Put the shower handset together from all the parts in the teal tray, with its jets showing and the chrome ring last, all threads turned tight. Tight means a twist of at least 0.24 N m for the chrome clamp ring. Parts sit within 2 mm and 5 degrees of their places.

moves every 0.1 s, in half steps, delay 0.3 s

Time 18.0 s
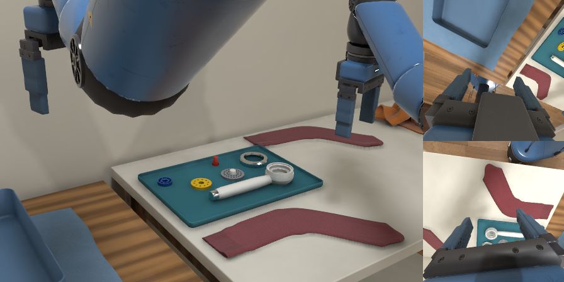C523 R576585475500600500436500423094e586551400 L458556418500600500564500577094e491522349

hold
B501496501
B503486505
B505472510
B508460514
B509452516
B510450516
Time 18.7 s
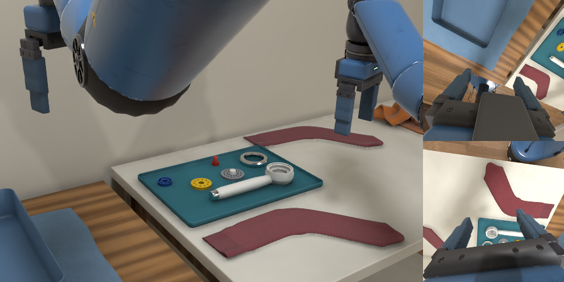C523 R576584478500600501437501422094e587552402 L458556419500600501563499578094e491522351

B509453515
B508461513
B505473510
B503488506
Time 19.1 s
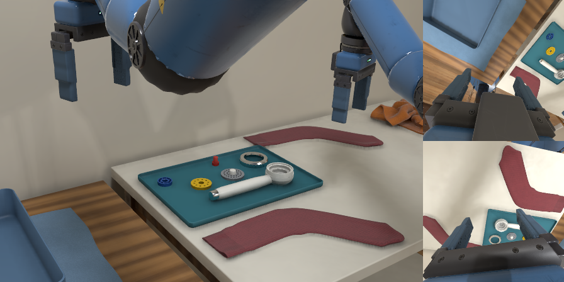C523 R579586498500600500441500419094e592552420 L464556434500600500559500581094e499522365

hold
B500501500
B500499500
B500496501
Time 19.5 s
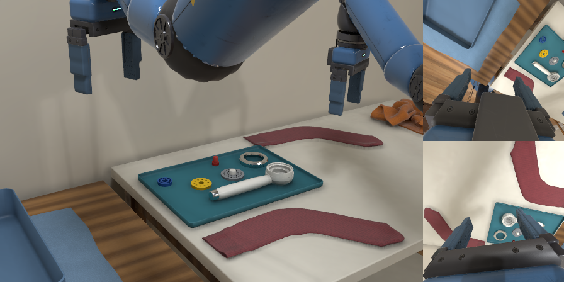C523 R579586508500600500443500418094e595551433 L466556441500600500557501582094e504522374

L504500507 B501495501
B501494501
B501494501
B501493502
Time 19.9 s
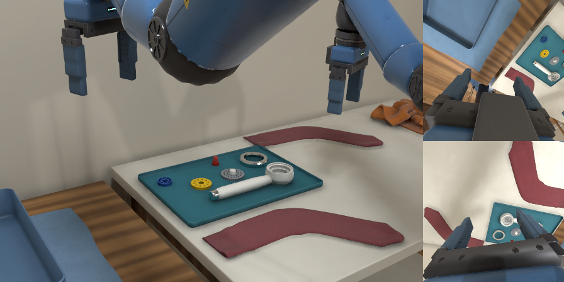C523 R578585507500600500443500418094e594551433 L465556439500600500557500582094e504522374

B501493503
B501493503
B502493503
B502492503
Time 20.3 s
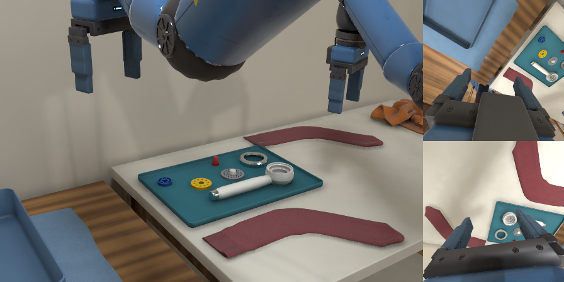C523 R579585510500600500443500418094e595551435 L466556442500600500557500582094e505522376

B502490503
B502490503
B502490503
B502490504
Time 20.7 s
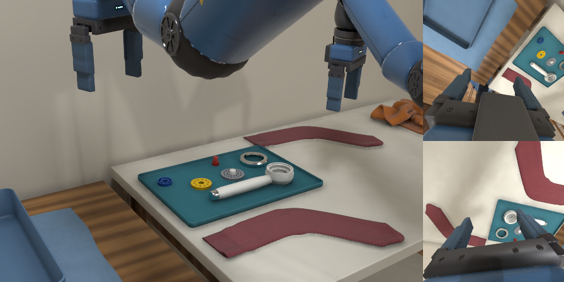C523 R579585513500600500444500417094e596551438 L467556444500600500556500583094e506522378

R500498498 B502490504
B502490504
B502490503
B502489503
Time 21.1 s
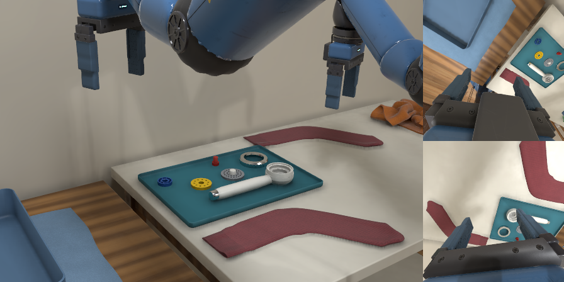C523 R579585517500600500445500416094e597551443 L468556447500600500555500584094e507522382

B502489503
B501490504
B501491504
B502491503
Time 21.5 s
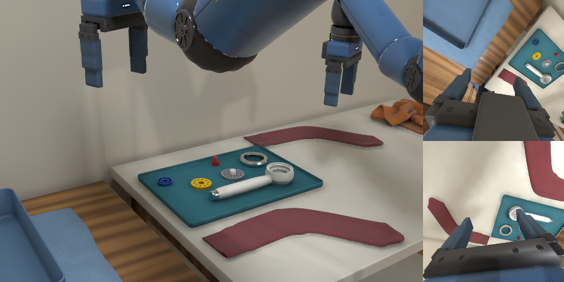C523 R579585521500600500446500416094e597551447 L468556450500600500554500584094e509522385

B502491503
B502491503
B501492503
B501493502
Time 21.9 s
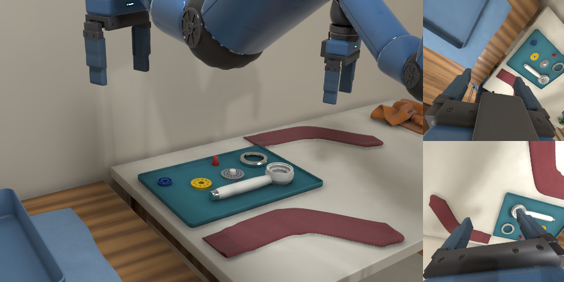C523 R579585525500600500447500415094e598551451 L469556452500600500553500585094e510522388

B501494502
B501494502
B501495502
B501496501
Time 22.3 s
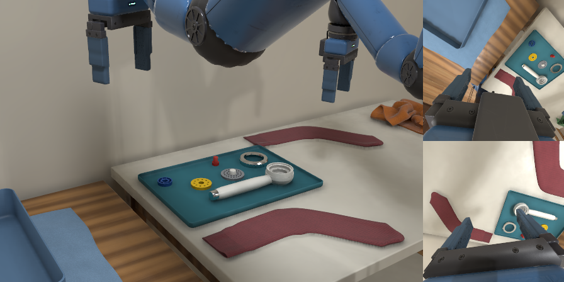C523 R579586528500600500447500415094e599551454 L470556455500600500553500585094e511522391

B501497501
B501497501
hold
hold
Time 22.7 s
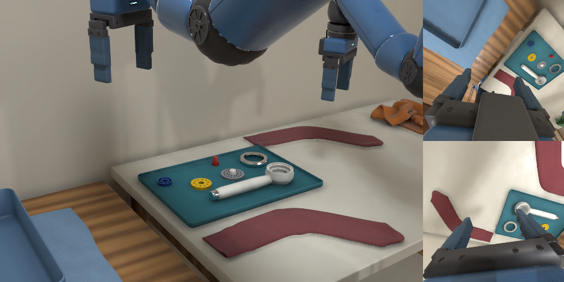C523 R579585530500600500448500415094e599551456 L470556456500600500552500585094e512522393

hold
hold
hold
hold
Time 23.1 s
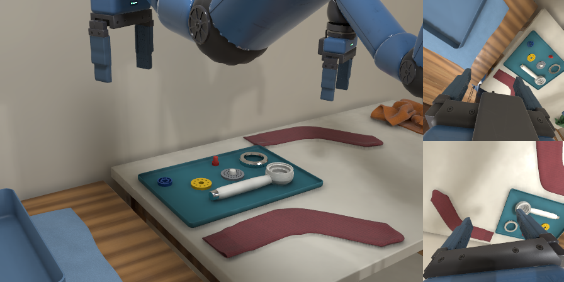C523 R579585531500600500448500415094e599551457 L470556457500600500552500585094e512522393

hold
hold
hold
hold
hold
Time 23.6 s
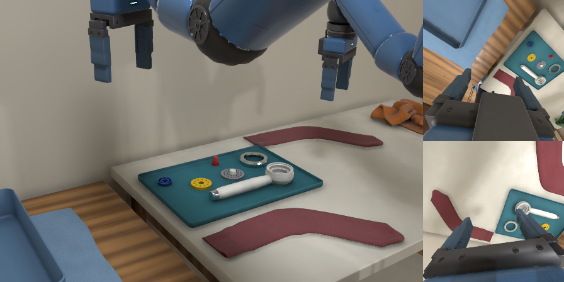C523 R579585530500600500448500415094e599551457 L470556456500600500552500585094e512522393

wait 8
B499498502
B498492510
B495482520
B493473530
B491466538
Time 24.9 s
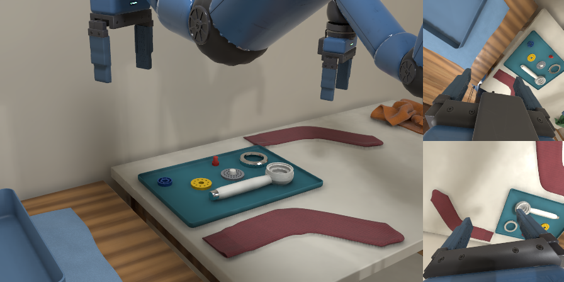C523 R578585531500600500448500414094e599551457 L470556456500600500552500586094e512522393

B491461544
B490458547
B490458549
B490460548
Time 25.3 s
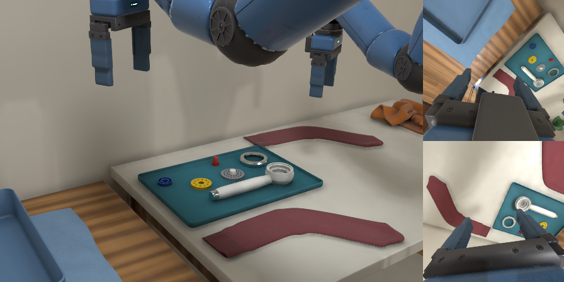C523 R571585537500600500457500410094e599552465 L471556452500600500543500590094e518522393

B491463544
B493468537
B494474530
B495483520
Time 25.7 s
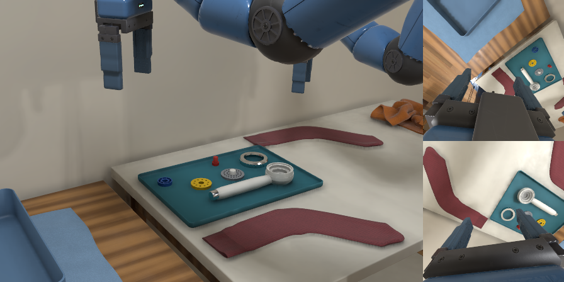C523 R560585545500600500471500404094e598551478 L473556447500600500529500596094e529522396

B497492510
hold
hold
hold
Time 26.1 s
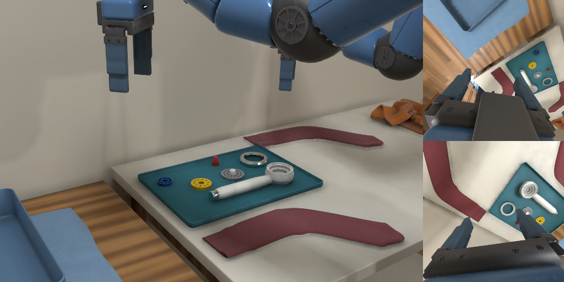C523 R553586550500600500479500402094e596551486 L475556444500600500521500598094e535522398

hold
hold
hold
hold
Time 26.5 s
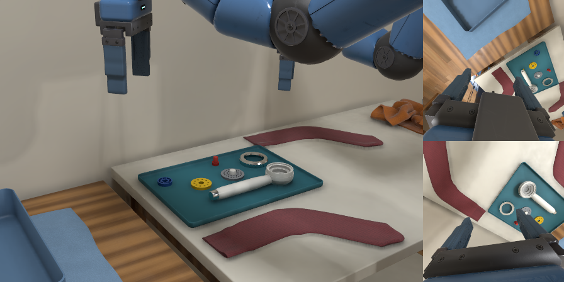C523 R553585548500600500479500402094e596551486 L474556443500600500521500598094e535522397

hold
hold
R483500487500488500460
R464500479500472500460
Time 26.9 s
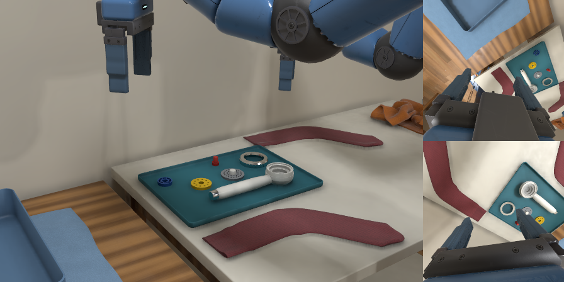C523 R553586549500600500479500402094e596552487 L475556444500600500521500598094e535522398

R444500468500458500460
R428500457500448500500
R416500450500440500463
R408498446500434500500
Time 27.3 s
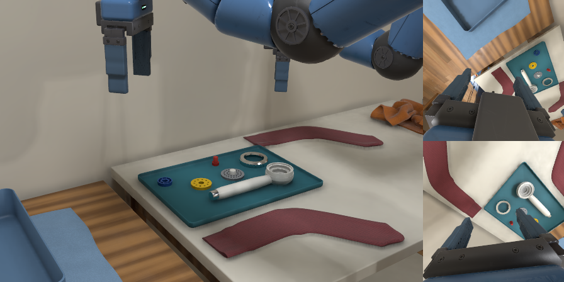C523 R548585546500600500493500400092e595551486 L475556443500600500521500598094e535522398

R407498444500432502500
R409498444500432502500
R409498444500432500500
R408500446500432500500
